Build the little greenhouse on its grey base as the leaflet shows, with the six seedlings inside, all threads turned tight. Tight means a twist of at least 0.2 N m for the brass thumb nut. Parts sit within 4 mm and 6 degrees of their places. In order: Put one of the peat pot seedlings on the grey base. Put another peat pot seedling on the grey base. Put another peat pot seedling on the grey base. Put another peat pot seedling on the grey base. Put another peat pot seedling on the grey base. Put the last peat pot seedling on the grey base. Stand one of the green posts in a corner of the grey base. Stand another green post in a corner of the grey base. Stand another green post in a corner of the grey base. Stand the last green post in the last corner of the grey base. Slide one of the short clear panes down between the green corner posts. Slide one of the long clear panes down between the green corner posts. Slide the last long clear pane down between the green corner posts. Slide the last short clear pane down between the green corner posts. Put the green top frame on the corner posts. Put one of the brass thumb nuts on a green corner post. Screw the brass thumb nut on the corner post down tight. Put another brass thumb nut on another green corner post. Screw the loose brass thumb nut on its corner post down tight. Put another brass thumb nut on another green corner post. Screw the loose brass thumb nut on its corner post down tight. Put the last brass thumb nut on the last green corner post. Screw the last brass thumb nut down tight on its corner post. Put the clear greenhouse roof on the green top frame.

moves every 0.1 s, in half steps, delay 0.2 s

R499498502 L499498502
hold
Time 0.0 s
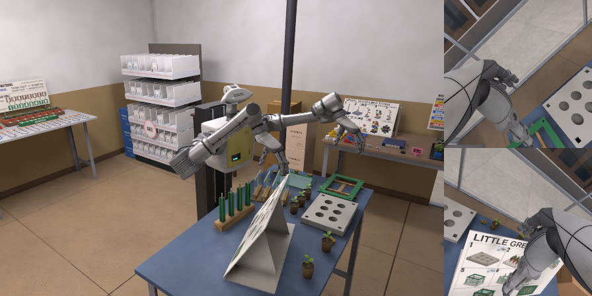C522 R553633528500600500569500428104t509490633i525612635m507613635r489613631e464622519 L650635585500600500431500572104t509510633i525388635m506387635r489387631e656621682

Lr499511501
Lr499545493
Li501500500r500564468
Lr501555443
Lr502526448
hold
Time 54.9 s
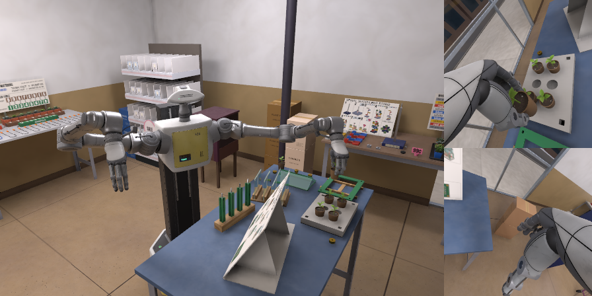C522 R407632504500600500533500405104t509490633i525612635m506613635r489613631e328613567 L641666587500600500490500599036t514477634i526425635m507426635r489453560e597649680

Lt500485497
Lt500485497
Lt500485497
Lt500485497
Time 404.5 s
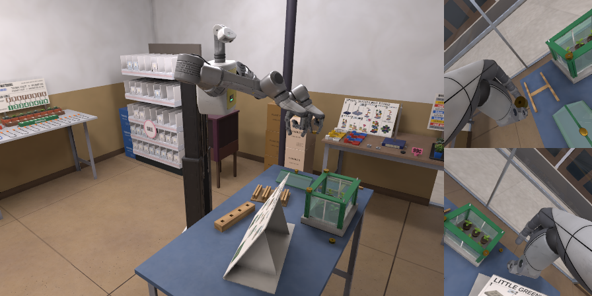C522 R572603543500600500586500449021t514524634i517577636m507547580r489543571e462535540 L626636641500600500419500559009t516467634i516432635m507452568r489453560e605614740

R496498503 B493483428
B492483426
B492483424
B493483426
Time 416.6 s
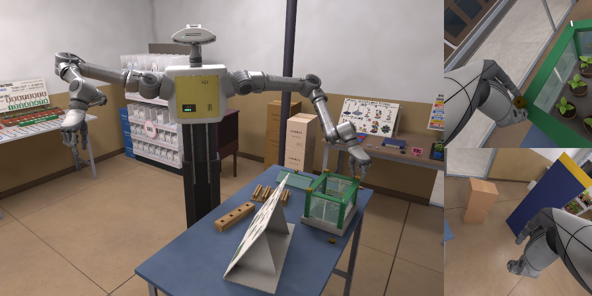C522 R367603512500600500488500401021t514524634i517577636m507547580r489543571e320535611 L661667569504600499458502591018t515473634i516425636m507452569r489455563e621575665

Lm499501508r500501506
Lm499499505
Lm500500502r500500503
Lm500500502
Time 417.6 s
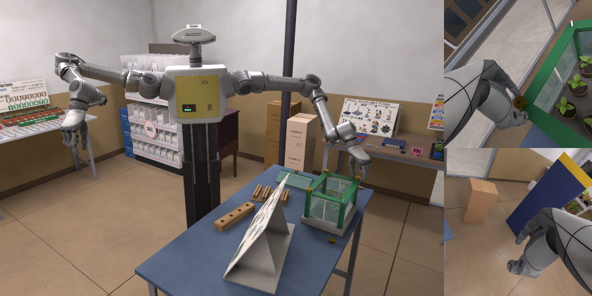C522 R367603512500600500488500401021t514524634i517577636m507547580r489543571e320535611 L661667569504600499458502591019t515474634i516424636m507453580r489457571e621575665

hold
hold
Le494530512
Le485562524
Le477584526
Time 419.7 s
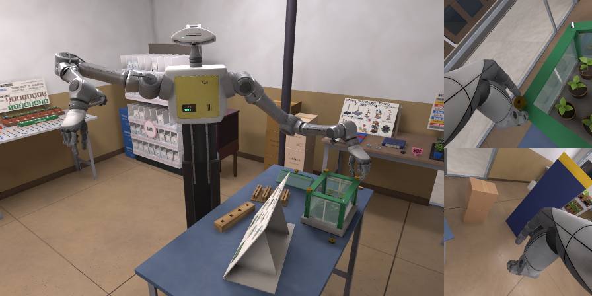C522 R367603512500600500488500401021t514524634i517577636m507547580r489543571e320535611 L661666569501600500453501588019t515474634i516424636m507453580r489457571e597631660

L500498500500428500500
L498498499501418498500
L497498501501414498500
L499498502501412498500
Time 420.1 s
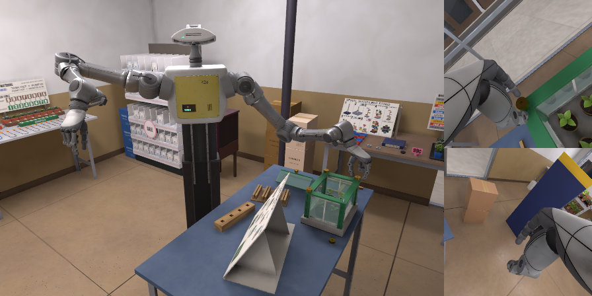C522 R366603512500600500488500401021t514524634i517577636m507547580r489543571e320535611 L661666569499600500416499554019t515474634i516424636m507453580r489457571e589640650

L500498500501414498500
L498498499503414499500
L498498499503414499500
L500498500504420497500
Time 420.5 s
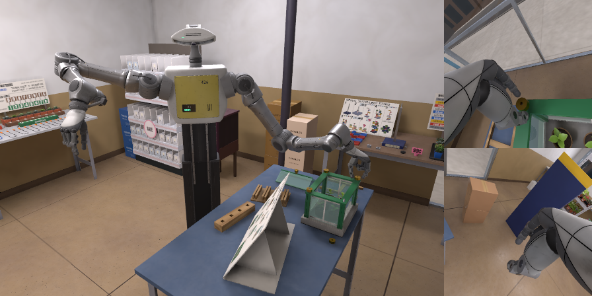C522 R366603512500600500488500401021t514524634i517577636m507547580r489543571e320535611 L661666569499600499401499484019t515474634i516424636m507453580r489457571e582645631

L499498502504450497500
L499498502503482499500
hold
hold
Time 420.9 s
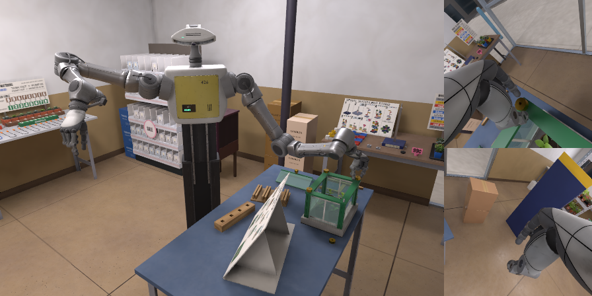C522 R366603512500600500488500401021t514524634i517577636m507547580r489543571e320535611 L661666569500600500411500455019t515474634i516424636m507453580r489457571e581644618

hold
hold
hold
L502500501
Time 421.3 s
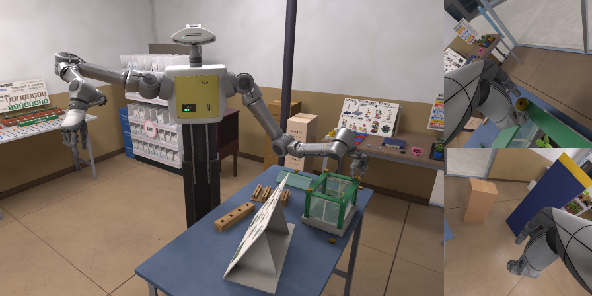C522 R366603512500600500488500401021t514524634i517577636m507547580r489543571e320535611 L661666569500600500411500455019t515474634i516424636m507453580r489457571e581644618

hold
hold
hold
hold
L499500502t500497500i500504500
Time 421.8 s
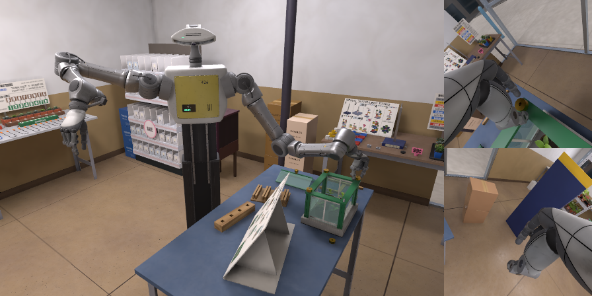C522 R366603512500600500488500401021t514524634i517577636m507547580r489543571e320535611 L661666569500600500411500455019t515474634i516424636m507453580r489457571e581644618

L496502503t501496500i500506500
L496502503500502500500
Lt500497501i500506500
Lt500497501i500506500
Lt500497500i500506500
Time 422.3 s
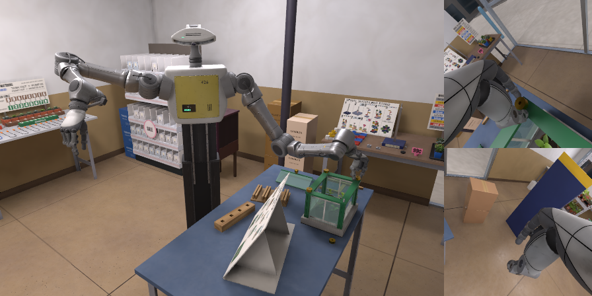C522 R366603512500600500488500401021t514524634i517577636m507547580r489543571e320535611 L661667569500600500410500456012t515470634i517430636m507453580r489457571e581644619

L501500503500504500500t500498499i500503499
L501500503500510500500t501491497i502509497m500500499r500500499
L499500502500532500500t502483495i503516494m500500497r500500497e506504539
L499498502500556500500t502478493i504521492
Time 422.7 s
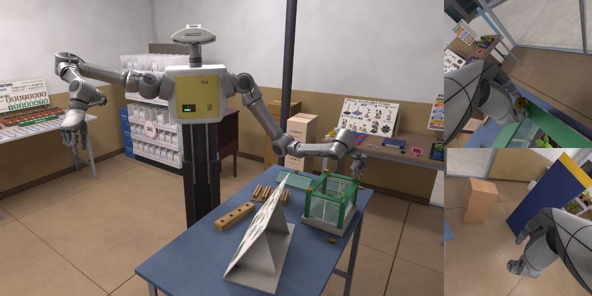C522 R366603512500600500488500401021t514524634i517577636m507547580r489543571e320535611 L661667569500600500409500458010t515469634i516432636m507453580r489457571e581644620

L501498503499578502500t502479494m500500496r500500497
L500498504499592502500t502480494m500500497r500500497
L499498502497598501500t502480494m500500497r500500497e529482605
L499498502497598501500t502480494i502520493m500500497r500500497
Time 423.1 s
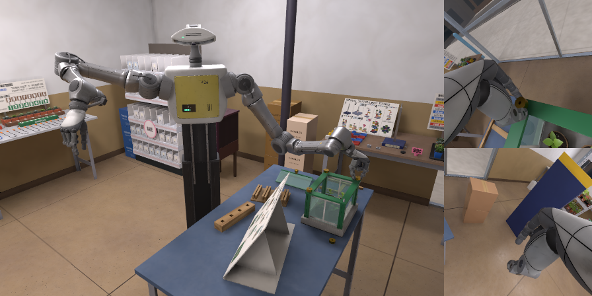C522 R366603512500600500488500401021t514524634i517577636m507547580r489543571e320535611 L661667569500600501400500503008t516468634i518433635m507453576r489457568e584644637

L499498502497600501500t502480494m500500497r500499497
L499498502496600503500t502480494m500500497r500499497
L498498504496598503500t502480494m500500497r500499497
L498498504496596503500t502480494m500500497e559428533
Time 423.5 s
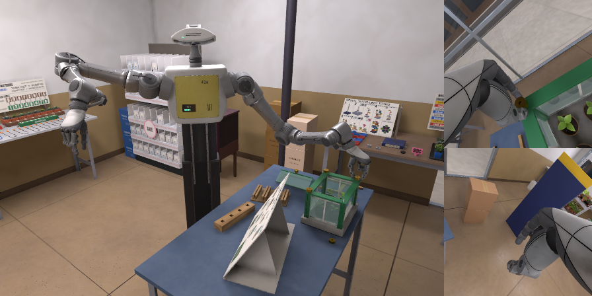C522 R366603512500600500488500401021t514524634i517577636m507547580r489543571e320535611 L661667569501600502435499576008t516468634i517433635m507453572r489456563e594635656

L501498503499596502500t502480494m500500497r500499498
L501498503499598502500t502480494m500499498e558432476
L499498502498598504500t502480494m500499498r500498499
L499498502498596504500t502480494
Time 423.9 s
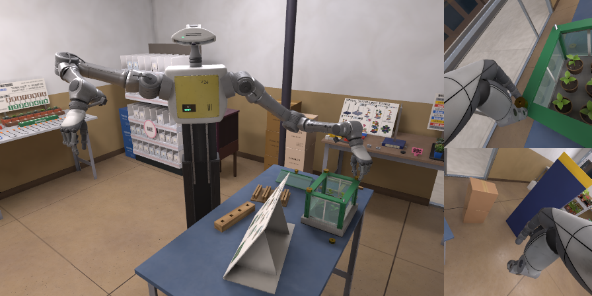C522 R366603512500600500488500401021t514524634i517577636m507547580r489543571e320536611 L661667569501600502492498600008t516467634i517433635m507453569r489455561e606619658

L499498502499592502500t502480494m500499499
L499498502501588503500t502480494
L499496502501584503500t502480494
L499496502502574501500t502480494
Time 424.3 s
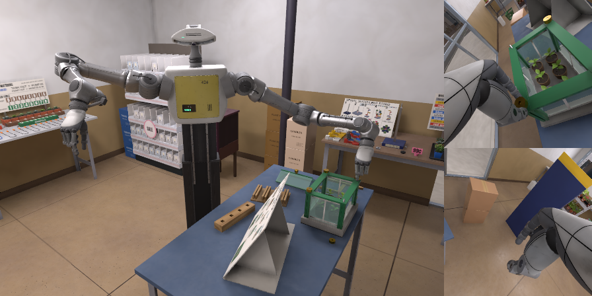C522 R367603512500600500488500401021t514524634i517577636m507547580r489543571e320536611 L661667569501600500565500576009t516467634i517433635m507451568r489453560e615609641

L498496504502546501500t502480494
Lt502480494
Lt502480494
Lt502480494
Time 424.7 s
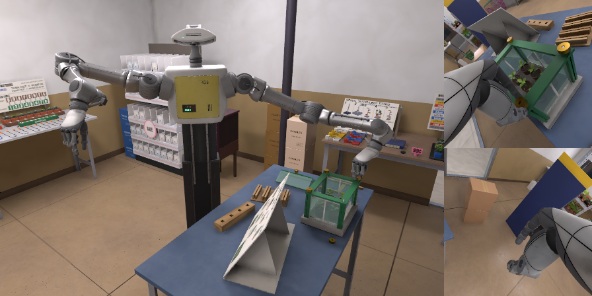C522 R367603512500600500488500401021t514524634i517577636m507547580r489543571e320535611 L661667569500600500587500549009t516467634i516433636m507451567r489453560e616603627

Lt502480494
Lt502481494
L496496500t502481494
Lt502480494
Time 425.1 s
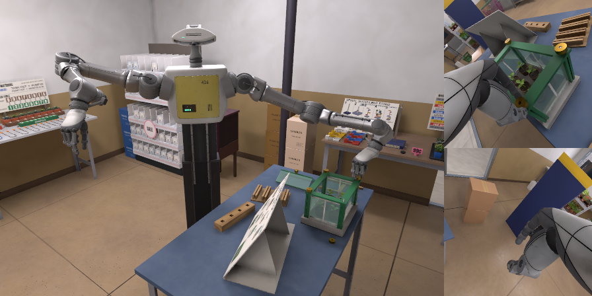C522 R367603512500600500488500401021t514524634i517577636m507547580r489543571e320535611 L661667569500600500587500549009t516467634i516433636m507451567r489453560e616603627

Lt502480494
Lt502480494
Lt502480494
Lt502480493
Lt501490497i502511497
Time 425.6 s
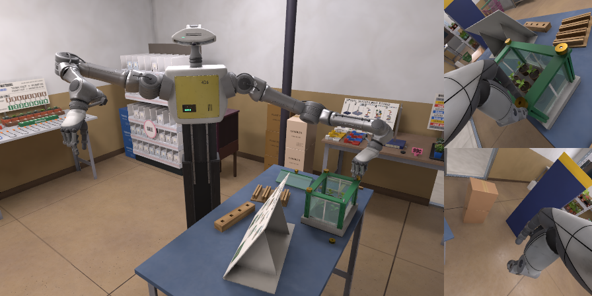C522 R367603512500600500488500401021t514524634i517577636m507547580r489543571e320535611 L661667569500600500587500549010t516468634i517433636m507451567r489453560e616603627

Lt500499500i500500501
L496496503500498500500t500501500i500499500
L496494503500496500500
L497494501500482500500t500501500i500500499
L499494502500458500500i500499500
L498496504498436499500t499504500i499495500m500500501
L497498505498420499500t499505500i499494500m500500502r500502505
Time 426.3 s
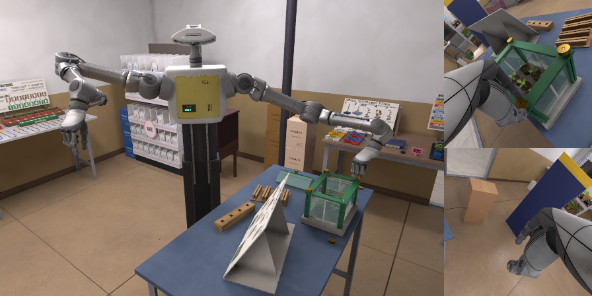C522 R367603512500600500488500401021t514524634i517577636m507547580r489543571e320535611 L661666569500600501578500562013t515470635i516431636m507451567r489453560e616605634

L497498505498410499500t500503500i500496500m500502508r500503507
L499498502498406499500m500501505r500502508e462548591
L497498501496404498500t500499500m500501508r500501506
L497498501496402498500m500500506e450556557
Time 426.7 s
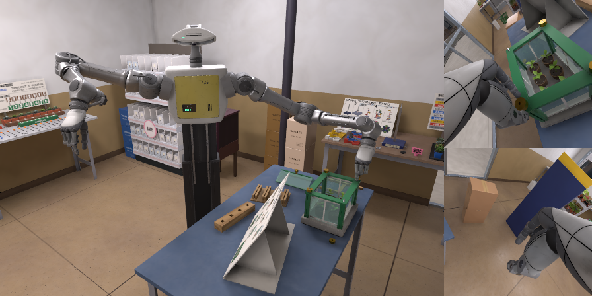C522 R367603513500600500488500401021t514524634i517577636m507547580r489543571e320535611 L661666569500600502525498597019t515474634i516425636m507453573r489456567e611614654

L497498501496402498500r500501502
L497500501499404497500r500500501e444570503
L497500501499404497500m499500501r500500501
L498498499499404497500
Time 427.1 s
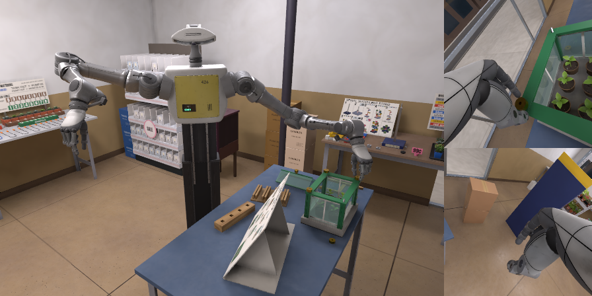C522 R366603512500600500488500401021t514524634i517577636m507547580r489543571e320535611 L661666569499600501454499589018t515473635i516425636m507453579r489457571e600626662

L498500499501402498500
L498500499501400498500m500500501
L498500499502400496500
L498500499504400497500
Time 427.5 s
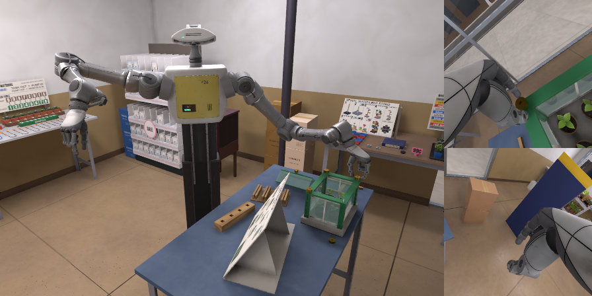C522 R366603512500600500488500401021t514524634i517577636m507547580r489543571e320536611 L661666569499600499407499536018t515473635i517425636m506453580r489456571e589640648

L498500499503400499500
L497498501503402499500
L497498501504424500500
L498498499504462500500
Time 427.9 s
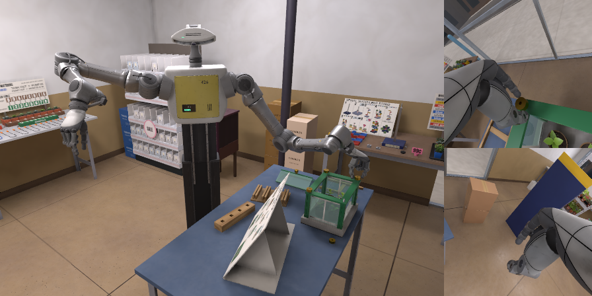C522 R366603512500600500488500401021t514524634i517577636m507547580r489543571e320535611 L661666569500600498404499472018t515473635i517425636m507453580r489456571e583643625

L499498502
hold
hold
hold
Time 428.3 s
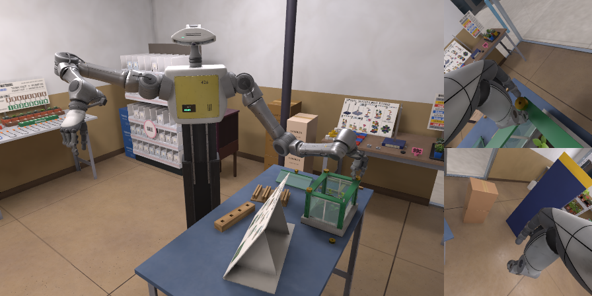C522 R366603512500600500488500401021t514524634i517577636m507547580r489543571e320535611 L661666569500600500415500448018t515473635i517425636m507453580r489456571e583642619

hold
L501500498
L502500501
hold
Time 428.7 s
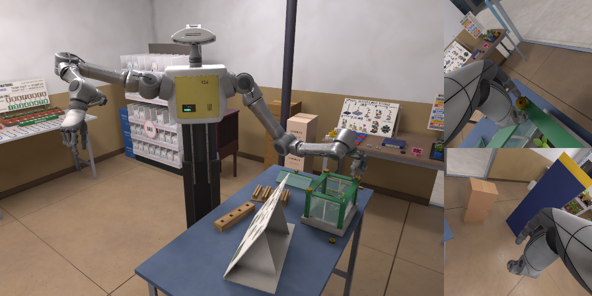C522 R366603512500600500488500401021t514524634i517577636m507547580r489543571e320535611 L661666569500600500414500448018t515473635i517425636m507453580r489456571e583642618

hold
hold
L500502504t501497500i500504500
L500504504t501494500i500507500
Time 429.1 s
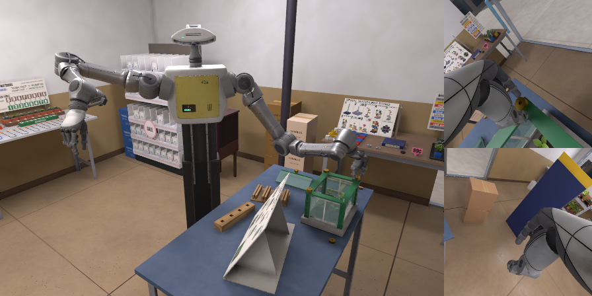C522 R366603512500600500488500401021t514524634i517577636m507547580r489543571e320535611 L661666569500600500414500448018t515473635i517425636m507453580r489456571e583642618

Li500507500
L501500503500502500500t501495500i500508500
Lt500499499i500504499
Lt501491498i502510497m500500499r500500499
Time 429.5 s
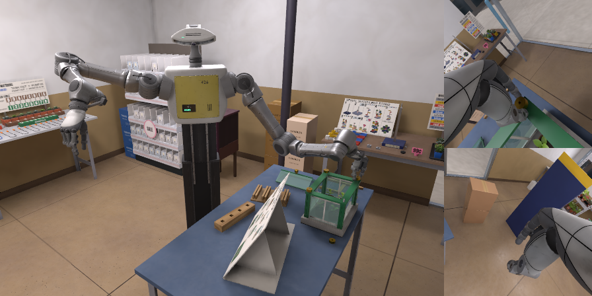C522 R366603512500600500488500401021t514524634i517577636m507547580r489543571e320535611 L661667569500600500414500448011t515469635i517431636m507453580r489456571e583642619

L498500504500504500500t502483495i503517494m500500496r500500497
L499498502500510500500t502478493i503520492
L499498502500532500500t502479493r500500497
L501498503500556500500t502479493i503521492m500500497r500500497e510506568
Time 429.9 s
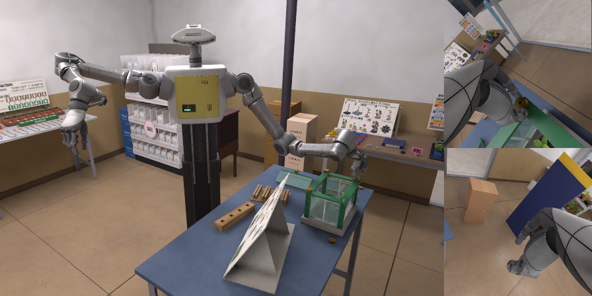C522 R366603512500600500488500401021t514524634i517577636m507547580r489543571e320535611 L661667569500600500413500451009t516468634i517433636m507453578r489456569e583643620

L500498504500580500500t502479494m500500497r500500497
L500498504497596501500t502480494m500500497r500500497
L500498504497602501500t502480494m500500497r500499497
L499498502497602501500t502479493m500500497r500499497e537464605
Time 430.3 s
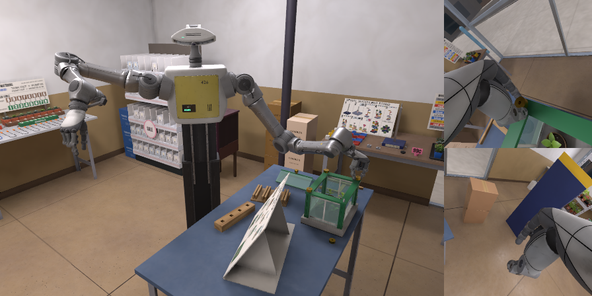C522 R366603512500600500488500401021t514524634i517577636m507547580r489543571e320535611 L661667569500600501400500496008t516467634i516433635m507453574r489456566e586643638

L499498502497602501500t502479493m500500497r500499497
L499498502497602501500t502479493m500500497
L500498504496602503500t502479493m500500497r500499498
L500498504498600504500t502480494m500499497e560420536
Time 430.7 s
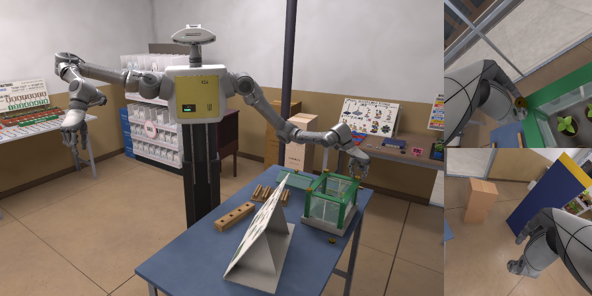C522 R366603512500600500488500401021t514524634i517577636m507547580r489543571e320535611 L661667569501600502425500566008t516467634i516433635m507453571r489455562e595633658

L500498504498600504500t502479494r500499499
L499498502498600504500t502480494e554432474
L499498502498600504500t502479493
L499498502498600504500t502480493
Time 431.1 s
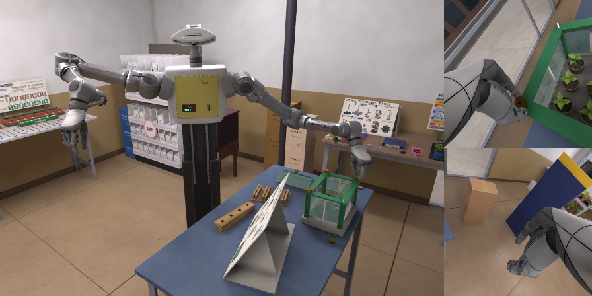C522 R366603512500600500488500401021t514524634i517577636m507547580r489543571e320536611 L661667569501600502500498600009t516467634i516433635m507452568r489454560e608616660

L499498502499596502500t502479493
L499496502499592502500t501480493
L499496502501586503500t501480493
L499496502502576501500t501480493
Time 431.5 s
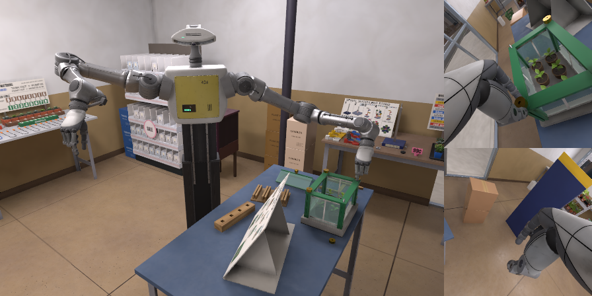C522 R367603512500600500488500401021t514524634i517577636m507547580r489543571e320536611 L661667569501600500559499581009t516467634i516433635m507452568r489454560e615607642

L498496504502546501500t501480494
L498496504502518501500t501479494
Lt501479494
Lt501479493
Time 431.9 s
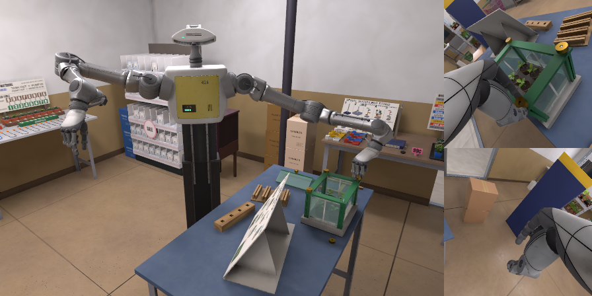C522 R367603512500600500488500401021t514524634i517577636m507547580r489543571e320535611 L662667569500600499588500547009t516467634i516433635m507452568r489454560e617602627

Lt501479493
Lt501479493
Lt501489497i502511497
Lt500500501i500500501
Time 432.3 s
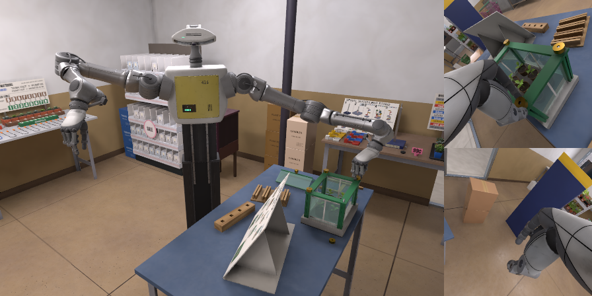C522 R367603512500600500488500401021t514524634i517577636m507547580r489543571e320535611 L662667569500600500588500547009t516467634i516433635m507452568r489454560e617602626

L497496501500498500500t500501500i500499500
L497494501500496500500
L497494501500482500500t500500499i500500499
L499494502500456500500t500501499i500499499
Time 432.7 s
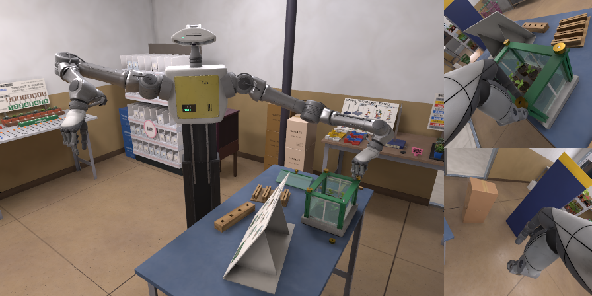C522 R367603512500600500488500401021t514524634i517577636m507547580r489543571e320535611 L661667569500600500588500548012t515469635i516431636m507452568r489454560e617602627

L498496504498434499500t500504500i500495500m500500501r500500501
L497498505498422499500t499505500i500494500m500500502r500502505
L497498505498412499500t500503500m500501508r500503507
L498498504498406499500i500499500m500501509r500502507
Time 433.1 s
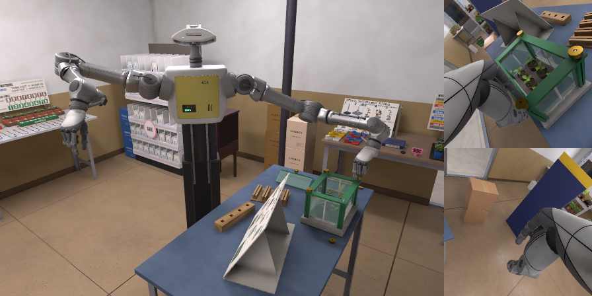C522 R367603512500600500488500401021t514524634i517577636m507547580r489543571e320535611 L662666569500600501565499576015t515471634i516428635m507452568r489454561e615607644

L497498501496402498500m500501508r500501506e462542586
L497500501496402498500m500501504r500500504
L497498501496404498500m500500502e454556541
L497498501496406498500m500500502
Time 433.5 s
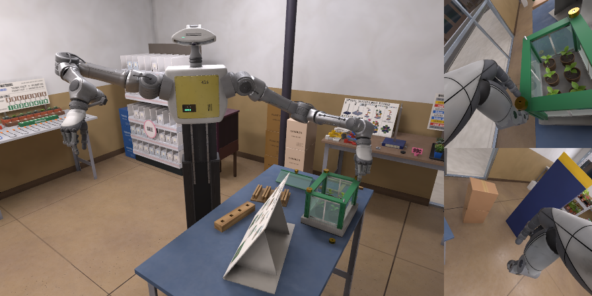C522 R367603512500600500488500401021t514524634i517577636m507547580r489543571e320535611 L662666569500600502500498600018t515473634i516425636m507453577r489457569e608615662

L497498501499406497500
L497500501499402497500e444582457
L498500499499400497500
L498500499501400498500
